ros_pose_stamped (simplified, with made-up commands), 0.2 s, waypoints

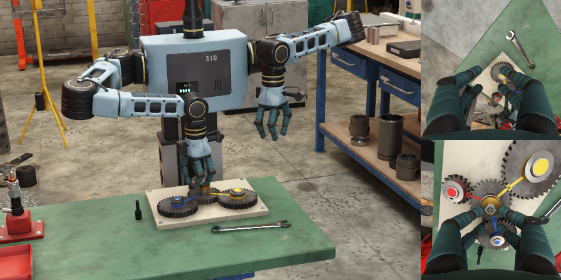R 338 -63 81, 0 0 -100, 93 36 0, 22, tips 18 -19 131, 19 19 131, -19 19 131, -19 -19 131. L 405 139 226, 0 0 -100, 68 -73 0, 29, tips 18 23 131, 19 -23 131, -19 -23 131, -19 23 131. Base. Camera 1954 -373 796, -92 20 -34, 23 97 -4
right_pose: {position: {x: 0.3376, y: -0.0630, z: 0.0815}, orientation: {x: 0.564, y: 0.825, z: -0.002, w: 0.000}}
right_gripper: {position: 0.0219}
right_thumb: {thumb_x: 0.0183, thumb_y: -0.0189, thumb_z: 0.1312}
right_index: {index_x: 0.0186, index_y: 0.0192, index_z: 0.1309}
right_middle: {middle_x: -0.0186, middle_y: 0.0185, middle_z: 0.1312}
right_ring: {ring_x: -0.0186, ring_y: -0.0187, ring_z: 0.1313}
left_pose: {position: {x: 0.4048, y: 0.1387, z: 0.2262}, orientation: {x: -0.931, y: -0.365, z: 0.001, w: 0.001}}
left_gripper: {position: 0.0295}
left_thumb: {thumb_x: 0.0184, thumb_y: 0.0229, thumb_z: 0.1311}
left_index: {index_x: 0.0186, index_y: -0.0227, index_z: 0.1311}
left_middle: {middle_x: -0.0186, middle_y: -0.0229, middle_z: 0.1309}
left_ring: {ring_x: -0.0186, ring_y: 0.0229, ring_z: 0.1306}
base: {forward: 0.0000, left: 0.0000, turn_left: 0.000}

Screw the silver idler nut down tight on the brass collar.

right_pose: {position: {x: 0.3438, y: -0.0591, z: 0.0820}, orientation: {x: 0.389, y: 0.921, z: -0.002, w: 0.000}}
right_gripper: {position: 0.0157}
right_thumb: {thumb_x: 0.0183, thumb_y: -0.0139, thumb_z: 0.1312}
right_index: {index_x: 0.0186, index_y: 0.0142, index_z: 0.1309}
right_middle: {middle_x: -0.0186, middle_y: 0.0135, middle_z: 0.1312}
right_ring: {ring_x: -0.0186, ring_y: -0.0127, ring_z: 0.1313}
left_pose: {position: {x: 0.4046, y: 0.1389, z: 0.2262}, orientation: {x: -0.931, y: -0.365, z: 0.001, w: 0.002}}
left_gripper: {position: 0.0290}
left_middle: {middle_x: -0.0186, middle_y: -0.0222, middle_z: 0.1313}
left_ring: {ring_x: -0.0186, ring_y: 0.0223, ring_z: 0.1305}
base: {forward: -0.0001, left: -0.0001, turn_left: 0.000}
